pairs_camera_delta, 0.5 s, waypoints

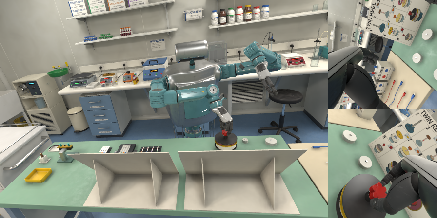R 325 118 1005, 14 89 43, 32 37 -87, 16, tips 14 24 124, 15 66 125, 7 45 63. L 535 -99 963, 58 78 25, 26 -46 85, 96, tips 16 26 115, 22 -120 115, 4 -120 117. Base. Camera 715, -14 -89 -44

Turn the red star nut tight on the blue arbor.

R: position x=+1 y=-1 z=+0 rotation rx=+1.6 ry=+9.4 rz=+4.7 grip=-15 thumb thumb_x=+3 thumb_y=+16 thumb_z=-4 index index_x=+2 index_y=-16 index_z=-5 middle middle_x=+0 middle_y=+0 middle_z=+0 | L: position x=+0 y=+0 z=+0 rotation rx=+0.0 ry=+0.1 rz=+0.1 thumb thumb_x=-1 thumb_y=-1 thumb_z=-1 index index_x=+0 index_y=+0 index_z=+0 middle middle_x=+0 middle_y=+0 middle_z=+0 | base forward=+0 left=+0 turn_left=+0.0
